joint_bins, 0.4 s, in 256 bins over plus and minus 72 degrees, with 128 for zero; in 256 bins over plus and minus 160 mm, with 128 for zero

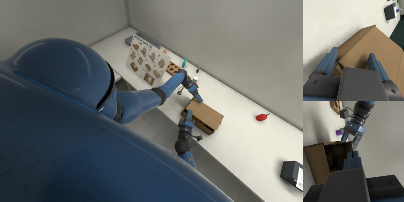R joints -50 -14 107 -67 -33 -18, 458 65 180, 93 34 -16, 17 -1 98, 3. L joints 4 38 40 54 -85 -47, 641 79 100, 3 -81 -59, -57 -50 65, 75. Torso joints 732. Base. Camera 80 44 841, 37 33 -87, 66 -75 0

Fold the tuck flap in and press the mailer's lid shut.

128 132 102 49 124 197 9 128 128 128 128 128 128 203 128 128 128 128
